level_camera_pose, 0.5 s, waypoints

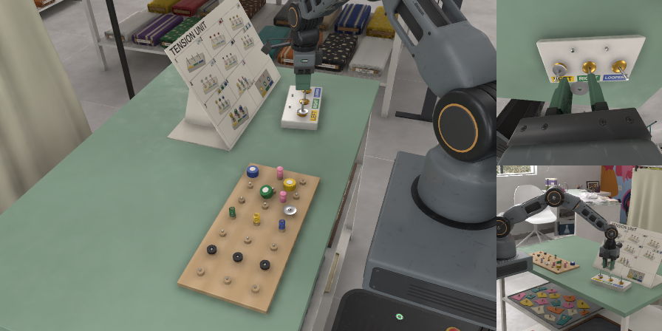R 126 597 1087, 0 100 -1, 6 1 100, 29. Base. Camera 701, -3 63 77, 100 4 0
R531649522500600499506501600029 B500500500

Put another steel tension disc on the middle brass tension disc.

R533652527500600499520501598023
